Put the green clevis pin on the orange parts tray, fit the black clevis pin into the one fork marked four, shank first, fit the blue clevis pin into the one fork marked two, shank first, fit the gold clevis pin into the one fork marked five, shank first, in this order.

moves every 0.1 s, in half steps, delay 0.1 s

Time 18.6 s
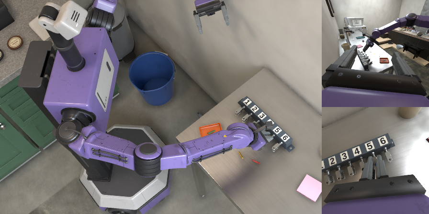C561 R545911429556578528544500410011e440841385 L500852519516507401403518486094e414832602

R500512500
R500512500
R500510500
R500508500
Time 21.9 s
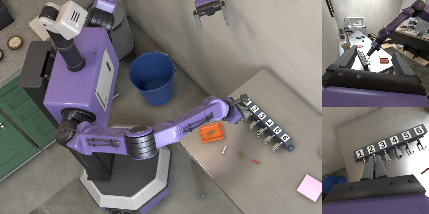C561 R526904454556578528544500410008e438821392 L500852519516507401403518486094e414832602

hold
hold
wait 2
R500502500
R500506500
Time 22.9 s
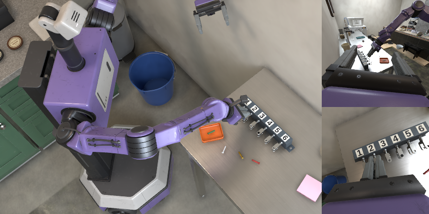C561 R526907454556578528544500410008e438822393 L500852519516507401403518486094e414832602

hold
hold
R500504500
R500508500
R500516500
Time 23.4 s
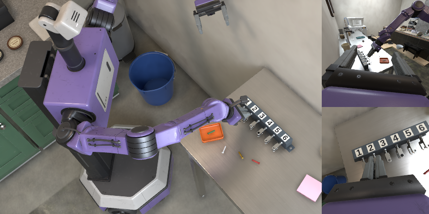C561 R526907454556578528544500410008e438822393 L500852519516507401403518486094e414832602

R500522500
R500526500
R500528500e507510511
R500524500e504506509
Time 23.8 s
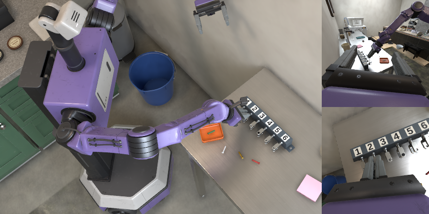C561 R526910454556578528544500410008e439824393 L500852519516507401403518486094e414832602

R500518500e502502508
hold
hold
hold
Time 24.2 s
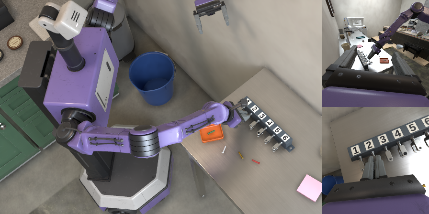C561 R526913454556578528544500410008e440825395 L500852519516507401403518486094e414832602

hold
hold
R500500500500498500508
hold
hold
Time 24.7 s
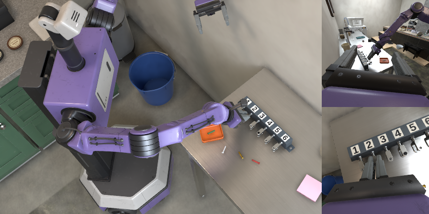C561 R526914454556578528545500411016e440825395 L500852519516507401403518486094e414832602

hold
R498498499500500500508
R498494494
R496490485500502500526
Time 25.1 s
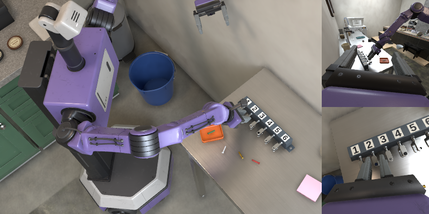C561 R526913454556578528545500411024e440825395 L500852519516507401403518486094e414832602

R494490462499502502500
R490494439499504504500
R486506407497504505500
R481518383498506507500
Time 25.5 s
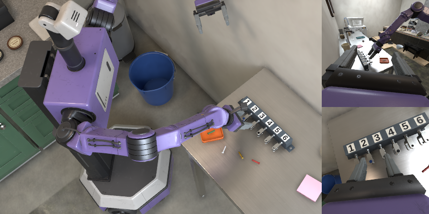C561 R525912448555579527544500410050e438824391 L500852520516507401403518486094e414832602

R480528369498506507500
R480532369498506507500
R481534389497506505500
R486532415497504505500
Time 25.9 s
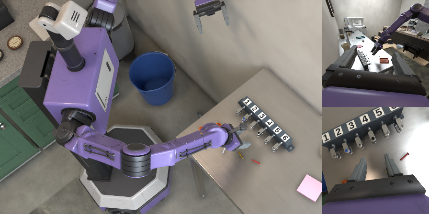C561 R522916428554581525541500409050e433825379 L500852519516507401403518486094e414832602

R490526447
R494520470
hold
hold
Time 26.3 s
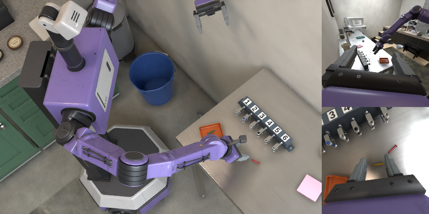C561 R520920419553582523540500408050e431827373 L500852519516507401403518486094e414832602

hold
hold
R500502500500500500494
hold
R500506500
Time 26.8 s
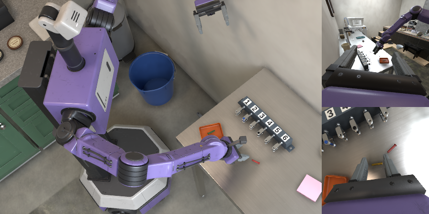C561 R520921419552582523540500408044e431828373 L500852519516507401403518486094e414832602

R500510500
R499514498
R499516498500498500500
R500514500
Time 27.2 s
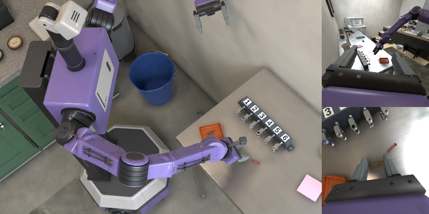C561 R520922419552582523540500408044e431829373 L500852519516507401403518486094e414832602

R500510500
R500506500
hold
hold
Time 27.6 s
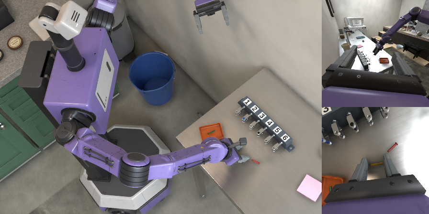C561 R520924419552582523541500409044e431830373 L500852519516507401403518486094e414832602

R500500500500500500485
hold
hold
hold
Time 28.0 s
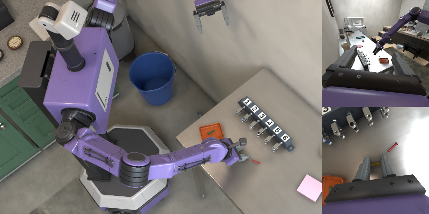C561 R520924419552582523541500409032e432830373 L500852519516507401403518486094e414832602

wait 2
R500496500
R500490500500502500500
R500484500500508500500e501480510
R499480498500516500500e501466518
R499478498500528500500e505452536
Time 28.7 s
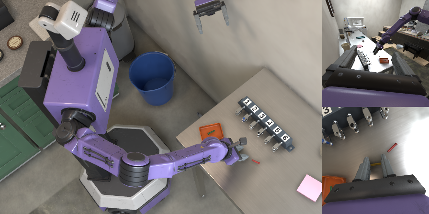C561 R520923419552582523539500408032e431829374 L500852519516507401403518486094e414832602

R501480496500542500500e509454543
R501486496500558500500
R500492494500568500500
R502496493500572500500
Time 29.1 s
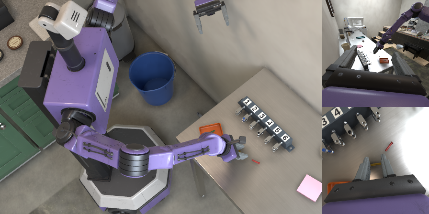C561 R520920419555582515525500403032e433822379 L500852519516507401403518486094e414832602

R500502494499572498500
R501508496499562498500
R499514496499550498500
R499516496500532500500
